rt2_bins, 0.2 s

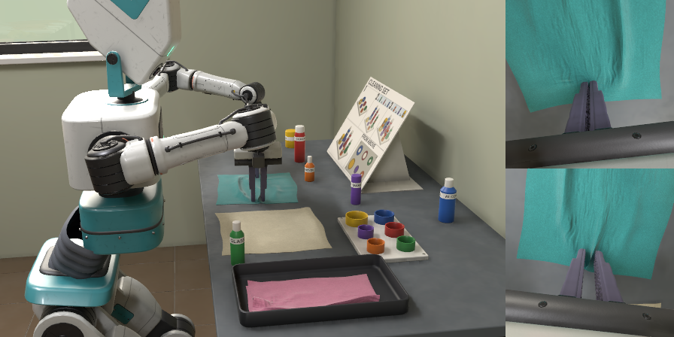R 399 171 16, 1 24 -97, 100 -7 0, 16. L 415 376 14, 1 0 -100, -100 7 -1, 3. Base. Camera 201 -1476 654, 11 94 -32, 99 -12 -2

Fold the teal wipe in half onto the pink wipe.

0 128 128 128 129 127 128 240 128 127 128 128 128 128 244 128 128 128
